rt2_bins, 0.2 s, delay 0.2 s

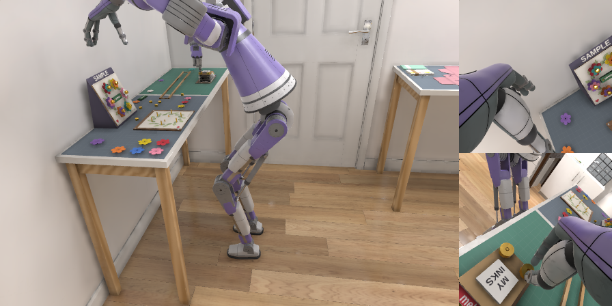R 318 -485 882, 1 0 -100, -28 96 0, 3, tips 15 33 125, 16 60 125, 7 43 74, -10 40 66. L 399 325 1180, 0 0 -100, -100 0 0, 96, tips 15 12 123, 21 -106 124, 4 -106 125, -13 -107 122. Base. Camera -210 1368 1346, 17 -86 -48, -98 -17 -5

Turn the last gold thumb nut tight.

0 128 128 128 128 128 204 246 128 128 128 128 128 128 128 128 128 128 128 128 128 128 128 128 128 128 0 128 128 128 128 128 128 128 128 128 128 128 128 128 128 128
